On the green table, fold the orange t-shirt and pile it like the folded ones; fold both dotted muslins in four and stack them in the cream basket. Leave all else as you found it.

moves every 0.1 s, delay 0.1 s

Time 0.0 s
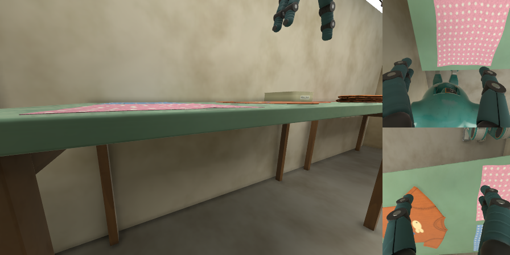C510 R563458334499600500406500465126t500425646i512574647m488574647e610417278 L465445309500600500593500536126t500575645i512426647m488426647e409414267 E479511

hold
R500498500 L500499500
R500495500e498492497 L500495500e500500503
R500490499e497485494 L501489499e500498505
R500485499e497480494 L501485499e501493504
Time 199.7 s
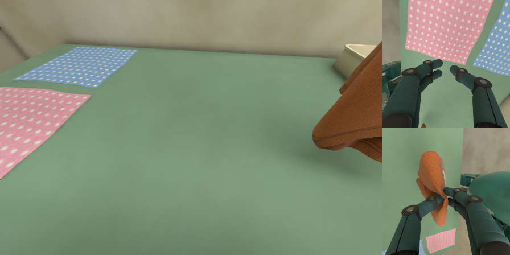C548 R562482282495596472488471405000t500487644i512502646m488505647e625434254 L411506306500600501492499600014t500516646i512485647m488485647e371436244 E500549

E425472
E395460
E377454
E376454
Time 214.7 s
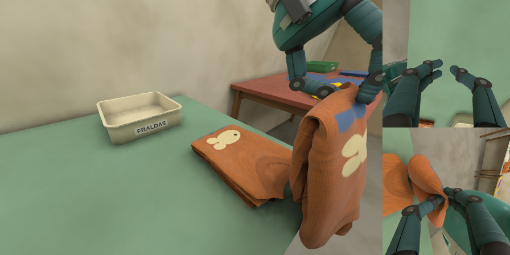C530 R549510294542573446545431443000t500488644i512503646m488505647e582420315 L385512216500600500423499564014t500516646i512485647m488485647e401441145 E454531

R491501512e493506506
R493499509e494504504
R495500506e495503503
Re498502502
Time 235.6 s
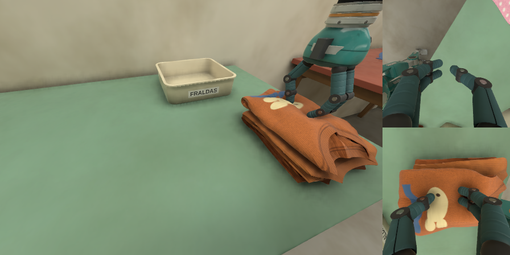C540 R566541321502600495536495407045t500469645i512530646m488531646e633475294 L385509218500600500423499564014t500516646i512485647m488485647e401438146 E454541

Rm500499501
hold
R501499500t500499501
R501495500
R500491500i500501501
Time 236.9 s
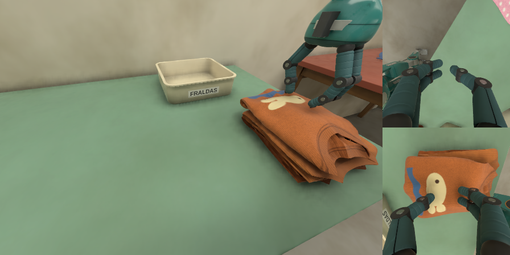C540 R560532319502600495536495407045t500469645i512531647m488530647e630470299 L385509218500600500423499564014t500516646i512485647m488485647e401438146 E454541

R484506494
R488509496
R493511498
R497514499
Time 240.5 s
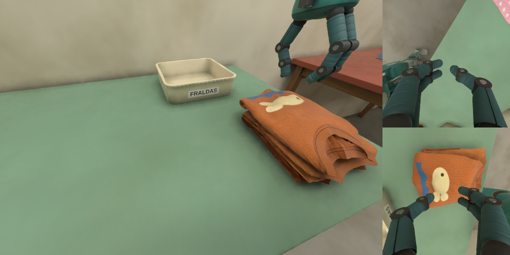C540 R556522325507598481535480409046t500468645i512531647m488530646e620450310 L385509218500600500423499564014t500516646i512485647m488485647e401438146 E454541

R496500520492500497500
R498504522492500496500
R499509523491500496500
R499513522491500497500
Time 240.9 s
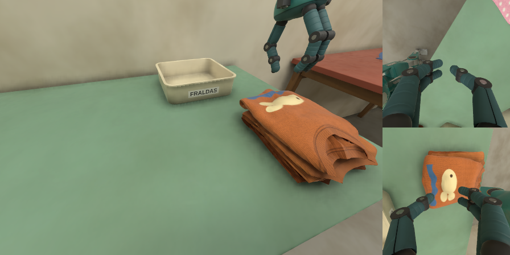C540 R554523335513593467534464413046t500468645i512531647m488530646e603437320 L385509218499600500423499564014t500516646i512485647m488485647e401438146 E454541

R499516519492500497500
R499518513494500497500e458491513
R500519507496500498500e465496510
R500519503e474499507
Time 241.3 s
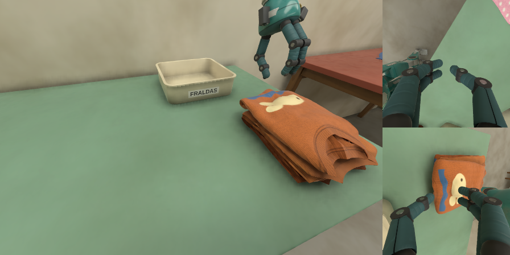C540 R554529341517589457532454417046t500468645i512531647m488530646e588433325 L385509218500600500423499564014t500516646i512485647m488485647e401438146 E454541

R500519501e481503506
R500516500
R500512500
R501506498
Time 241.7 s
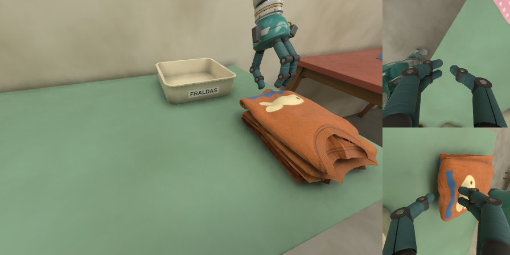C540 R554537342517588456532452418046t500468645i512531647m488530646e579433327 L385509218500600500423499564014t500516646i512485647m488485647e401438146 E454541

R501502496
R502500495
R503500494
R503500493
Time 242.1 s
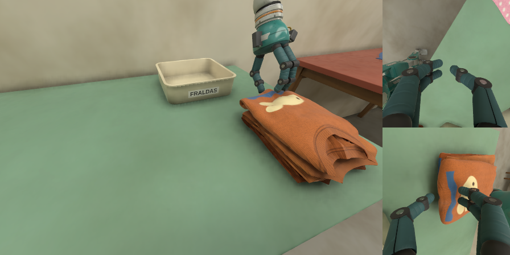C540 R554539340517588456532453418046t500468645i512531647m488530646e580434327 L385509218500600500423499564014t500516646i512485647m488485647e401438146 E454541

R503501492
R503501492
R503500493
R503500493
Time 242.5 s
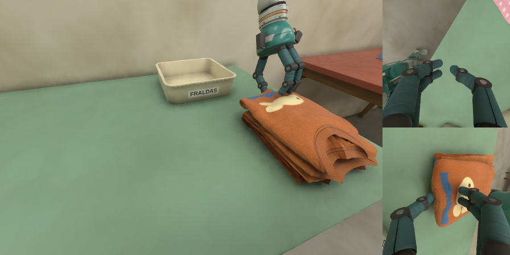C540 R555539337517588456532453418046t500468645i512531647m488530646e581433326 L385509218500600500423499564014t500516646i512485647m488485647e401438146 E454541

R503500493
R502500494
R501500496
R500497500t500501500
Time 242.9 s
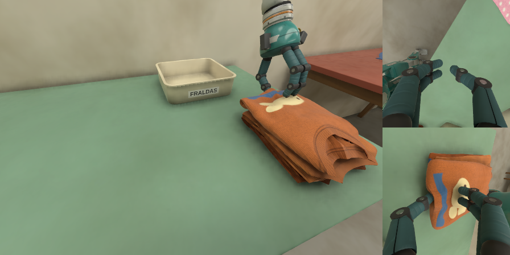C540 R557539334517588456532453418046t500468645i512531647m488530646e584433326 L385509218500600500423499564014t500516646i512485647m488485647e401438146 E454541

R499494503
R498489506
R497485507
R497484505502500501500
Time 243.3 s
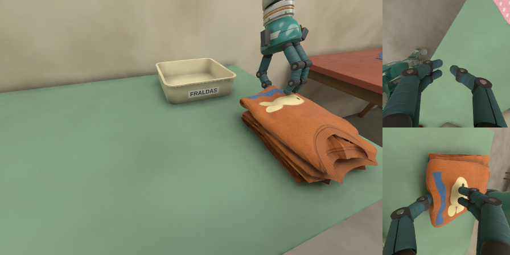C540 R556535336517588456532453418045t500469645i512531647m488530646e585431325 L385509218500600500423499564014t500516646i512485647m488485647e401438146 E454541

R498483501505500502500
R498482498507500502500
R497482497508500503500
R496482496508500503500
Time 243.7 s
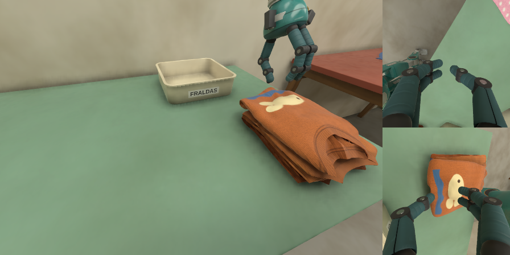C540 R555529336515591462533459415045t500469645i512531647m488530646e594431322 L385509218500600500423499564014t500516646i512485647m488485647e401438146 E454541

R494482495507500503500
R493482494508500503500e533538491
R493481493508500503500
R494480491508500503500
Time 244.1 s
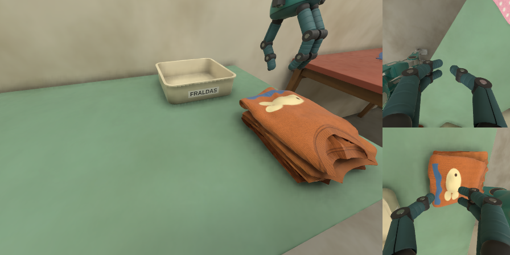C540 R552520334509596475534473410045t500469645i512531647m488530646e613447316 L385509218500600500423499564014t500516646i512485647m488485647e401438146 E454541

R493480490508500503500
R494484491506500502500e508507495
R496489493504499502500
R498495497
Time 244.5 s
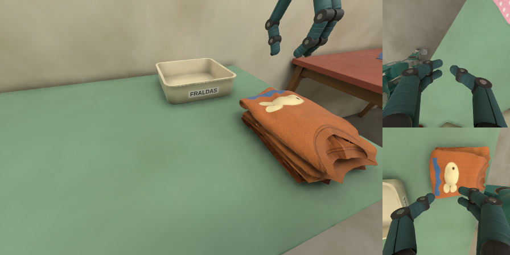C540 R550512331506599486535485408045t500469645i512531647m488530646e617453314 L385509218500600500423499564014t500516646i512485647m488485647e401438146 E454541

R499499499500500500500
hold
hold
hold
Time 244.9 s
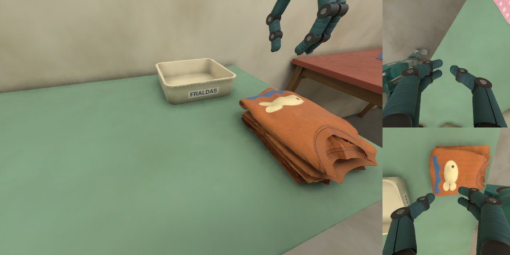C540 R549512330505599486536486408045t500469645i512531647m488530646e617453314 L385509218500600500423499564014t500516646i512485647m488485647e401439146 E454541

hold
R499501500
R498501501500501501500
R497502501499502502500e502506500
R496502500499502502500e501508501
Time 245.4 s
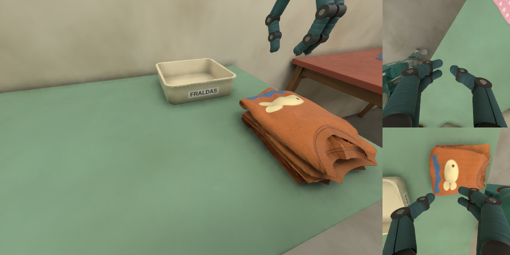C540 R549512330504599486535486407045t500469645i512531647m488530646e617453314 L385509218500600500423499564014t500516646i512485647m488485647e401439146 E454541

R495503500499501502500e500509502
R493503500499502503500e500510502
R491504500499502504500e499512503
R490505500498502504500e498513504
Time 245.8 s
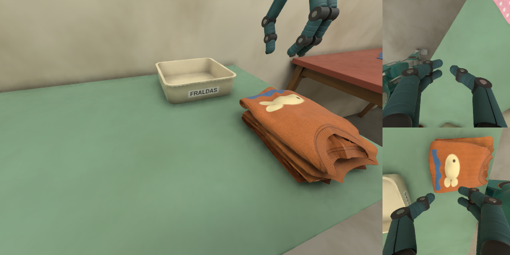C540 R546513330500599484533485407045t500469645i512531647m488530646e617456315 L385509218500600500423499564014t500516646i512485647m488485647e401438146 E454541

R488506499498502504500e497513505
R485506498497502505500e496514506
R482505498497502505500e494517505
R481505497497502505500e492517507
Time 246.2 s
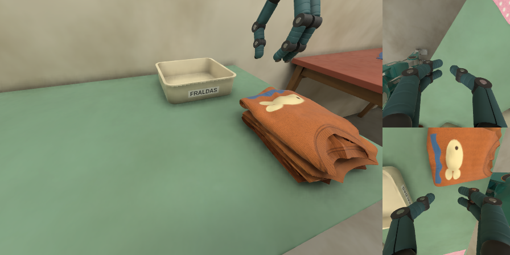C540 R540515330493598481531484406045t500469645i512531647m488530646e615461317 L385509218500600500423500564014t500516646i512485647m488485647e401438146 E454541

R478504496497501506500e490517508
R476506494496500506500e488518509
R473506493496499505500e485519511
R470502493497498505500
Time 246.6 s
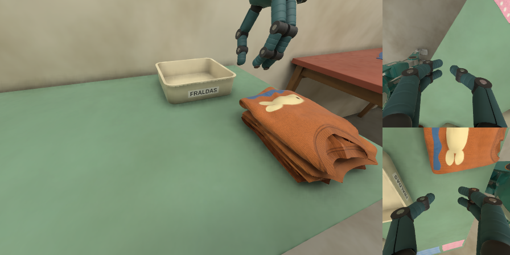C540 R528518327484595475532481407045t500469645i512531647m488530646e609471322 L385509218499600500423499564014t500516646i512485647m488485647e401438146 E454541

R468503491496498505500
R466501489496497505500
R465500487497496504500e472511515
R465499485497495503500e471506515
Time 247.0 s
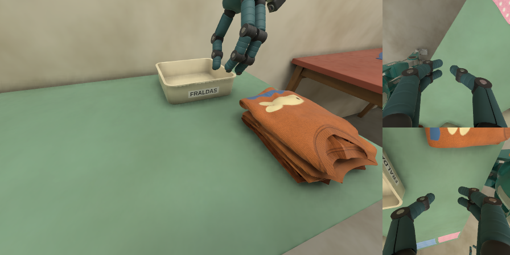C540 R513518322479593469538478410045t500469645i512531647m488530646e598478328 L385509218500600500423499564014t500516646i512485647m488485647e401438146 E454541

R465497483498495503500e469505514
R465496482498494503500e467503514
R465495481499493502500e465500514
R466494480500493501500e463496513
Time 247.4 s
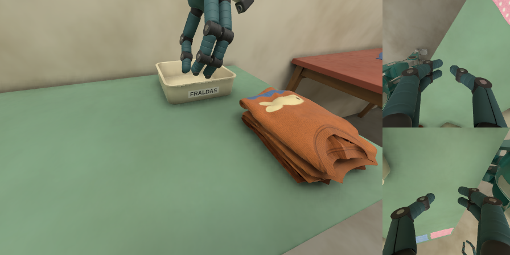C540 R500517315479591465546477414045t500469645i512531647m488530646e587479333 L385509218500600500423500564014t500516646i512485647m488485647e401438146 E454541

R468493480501493500500e463492511
R471494479502493500500e463489509
R474493479503493499500e464486508
R476493480504493499500e464483507
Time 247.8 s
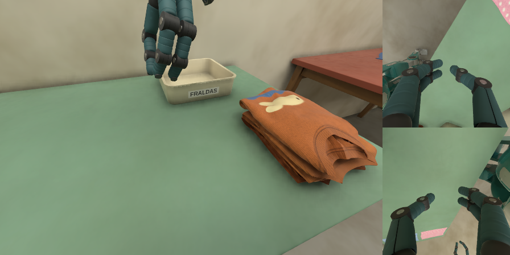C540 R485514305484592465556479420045t500469645i512531647m488530646e566474339 L385509218500600500423499564014t500516646i512485647m488485647e401438146 E454541

R478493481505493498500e465481505
R481493482506493498500e466479502
R483493484507494498500e469477500
R486495486507494498500e471477499
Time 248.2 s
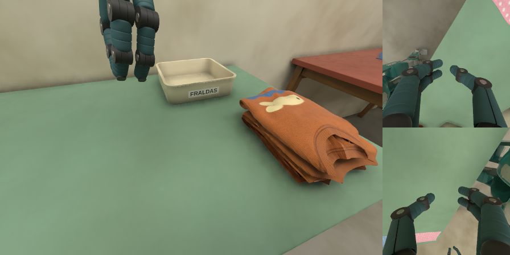C540 R477511298490595471563484424045t500469645i512531647m488530646e555468340 L385509218499600500423499564014t500516646i512485647m488485647e401438146 E454541

R487495488507495498500e473477498
R489495491507496498500e475477496
R491495492507496498500e478476495
R493496493507497498500e480477494
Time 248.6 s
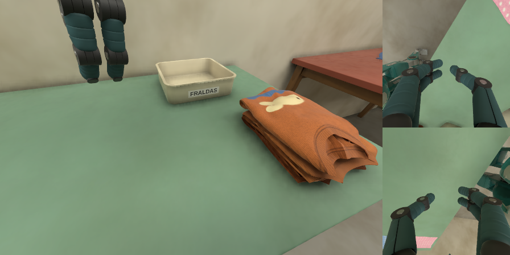C540 R472509293495598482568490427045t500469645i512531647m488530646e543457339 L385509218500600500423499564014t500516646i512485647m488485647e401438146 E454541

R494496495507498498500e482479493
R494496497507498498500e485481493
R495497498507498499500e487482493
R497498499506498499500e489485494
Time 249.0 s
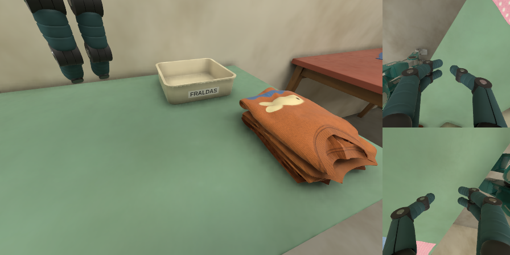C540 R469508291498600493570496429045t500469645i512531647m488530646e533446335 L385509218500600500423499564014t500516646i512485647m488485647e401438146 E454541

R498497500504499499500
R498497500503499499500e494490496
R498498500503499499500e495490496
R499499500502500500500e496494497
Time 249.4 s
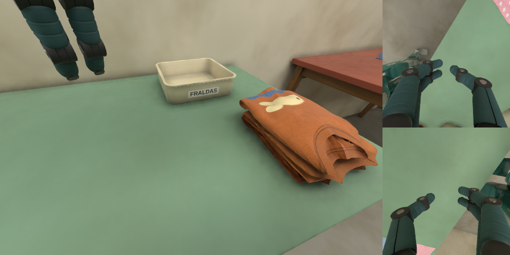C540 R468507291500600499572499430045t500469645i512531647m488530646e531443334 L385509218500600500423499564014t500516646i512485647m488485647e401438146 E454541

hold
hold
hold
hold
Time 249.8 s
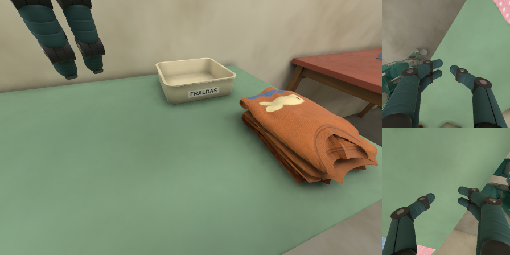C540 R468506291500600500571500430045t500469645i512531647m488530646e530441333 L385509218500600500423499564014t500516646i512485647m488485647e401438146 E454541

hold
L508500506t500508500i500492500m500492500
L517499512500501500500t500513500i500487500m500487500
R500500500 L525498518500502500500m500489500
L531498522500502500500
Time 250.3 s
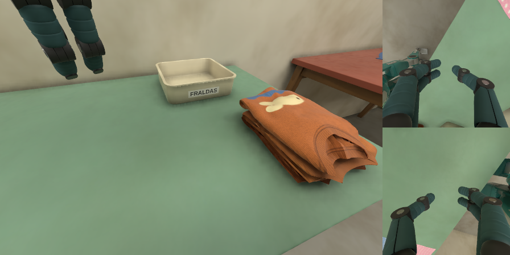C540 R468506291500600500571500430045t500469645i512531647m488530646e530441333 L390509222499600500424499565031t500525646i512477647m488476647e400438150 E454541

L533498524500502500500
L534498524
L534498523500502499500e496495527
L533497523500502499500
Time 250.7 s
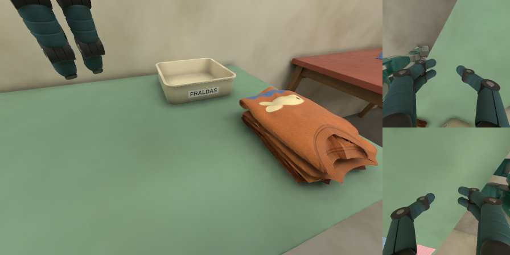C540 R468506291500600500571500430045t500469645i512531647m488530646e530441333 L405508232499600500426499567039t500529646i512472647m488472647e398437160 E454541

L533497524500502500500
L533499523500502500500
L527498519
L520498514500501499500
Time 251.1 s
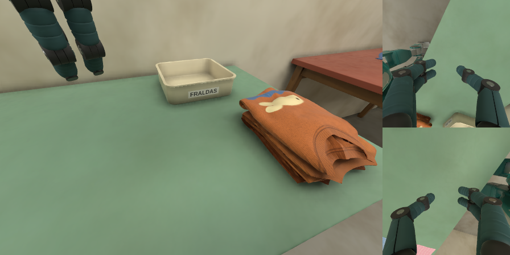C540 R468507291500600500571500430045t500469645i512531647m488530646e530441333 L417507241499600500428500569039t500529646i512472647m488472647e397437171 E454541

L511499507
hold
hold
hold
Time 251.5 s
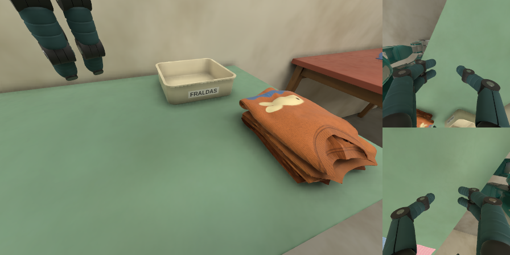C540 R468507291500600500571500430045t500469645i512531647m488530646e530441333 L423507245500600500428500570039t500529646i512472647m488472647e397436176 E454541

hold
B500502500
B501503499
B501505498
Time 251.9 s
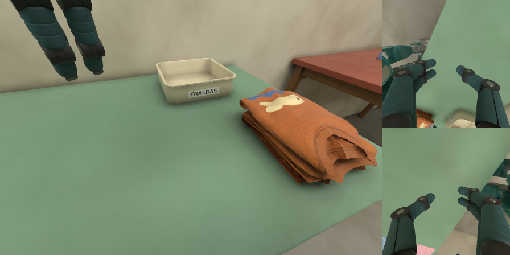C540 R468507291500600500571500430045t500469645i512531647m488530646e530441333 L423507245500600500428500570039t500529646i512472647m488472647e396436176 E454541

B501507497
B502509497
L500500500 B502511497
B503512496
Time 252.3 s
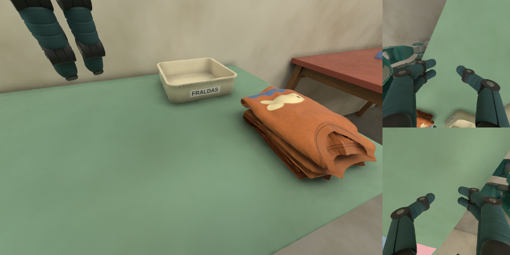C540 R468507291500600500571500430045t500469645i512531647m488530646e530441333 L423507245500600500428500570039t500529646i512472647m488472647e396436176 E454541

B503514495
B503515495
B503517495
B504518494
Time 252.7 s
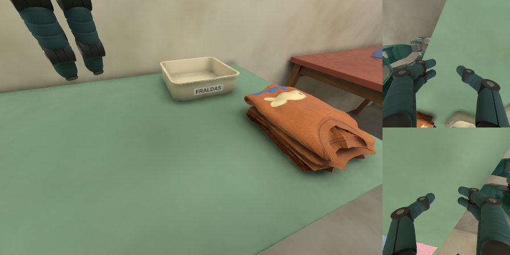C540 R468507291500600500571500430045t500469645i512531647m488530646e531441334 L423507245500600500428500570039t500529646i512472647m488472647e397436176 E454541

B504520493
B505522493
B505523492
B505525492
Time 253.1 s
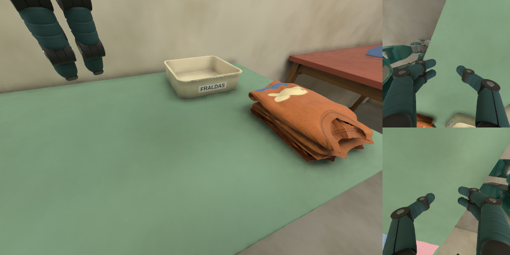C540 R468507291500600500571500430045t500469645i512531647m488530646e530441333 L423507245500600500428500570039t500529646i512472647m488472647e397436176 E454541

B505526491
B506527491
B506528490
B507530490
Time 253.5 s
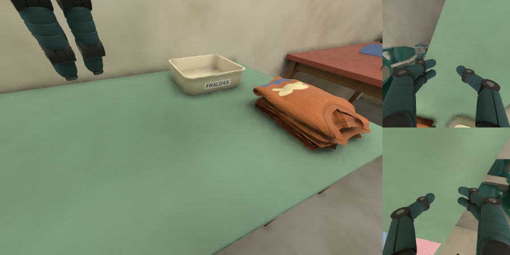C540 R468507291500600500571500430045t500469645i512531647m488530646e530441333 L423507245500600500428500570039t500529646i512472647m488472647e397436176 E454541

B507531490
B507532490
B507533489
B507534488
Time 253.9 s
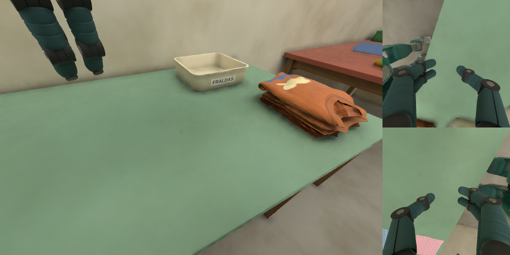C540 R468507291500600500571500430045t500469645i512531647m488530646e530441333 L423507245500600500428500570039t500529646i512472647m488472647e397436176 E454541

B507535488
B508536488
B508537488
B508538488
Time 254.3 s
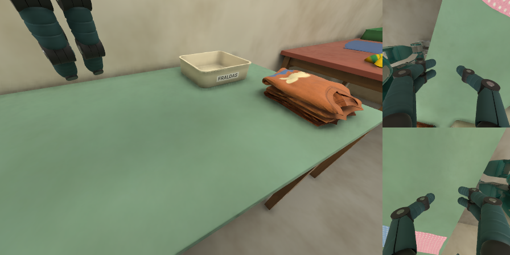C540 R468507291500600500571500430045t500469645i512531647m488530646e531441335 L423507245500600500428500570039t500529646i512472647m488472647e398436177 E454541

B508538487
B508539487
B508539487
B509540487
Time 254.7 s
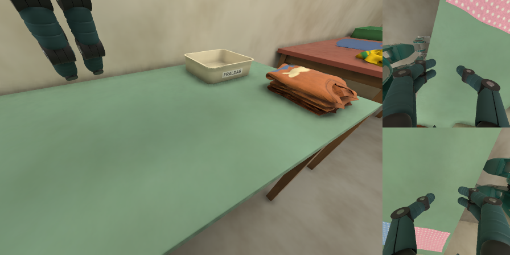C540 R468507291500600500571500430045t500469645i512531647m488530646e530441333 L423507245500600500428500570039t500529646i512472647m488472647e397436176 E454541

B509540486
B509540486
B509540487
B509541487
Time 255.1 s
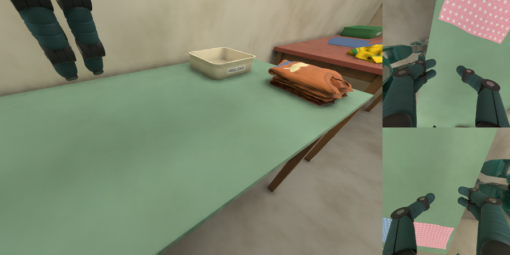C540 R468507291500600500571500430045t500469645i512531647m488530646e530441333 L423507245500600500428500570039t500529646i512472647m488472647e397436176 E454541

B508541486
B508541486
B509540487
B509540487
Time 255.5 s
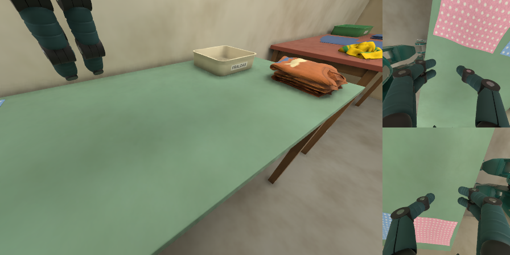C540 R468507291500600500571500430045t500469645i512531647m488530646e530441333 L423507245500600500428500570039t500529646i512472647m488472647e397436176 E454541

B509540486
B509540486
B509540487
B508539487
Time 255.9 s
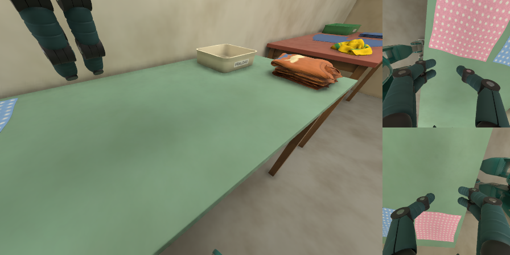C540 R468507291500600500571500430045t500469645i512531647m488530646e532441335 L423507245500600500428500570039t500529646i512472647m488472647e399436177 E454541

B508538487
B508538488
B508537488
B508537488
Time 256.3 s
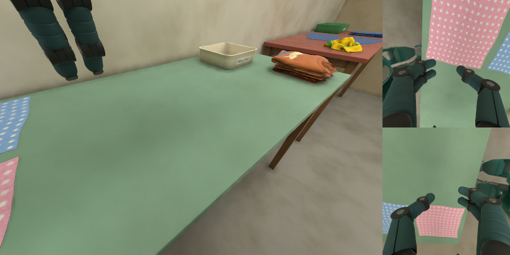C540 R468507291500600500571500430045t500469645i512531647m488530646e531441334 L423507245500600500428500570039t500529646i512472647m488472647e398436177 E454541

B508536488
B507535488
B507534488
B507533489
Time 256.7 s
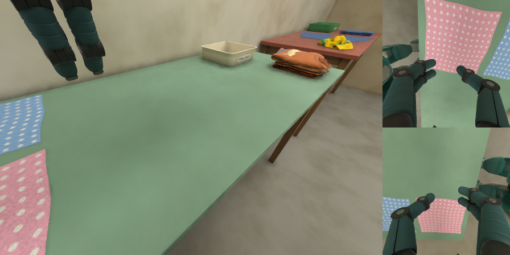C540 R468507291500600500571500430045t500469645i512531647m488530646e531441334 L423507245500600500428500570039t500529646i512472647m488472647e398436177 E454541

B507531490
B506530490
B506529490
B506528491
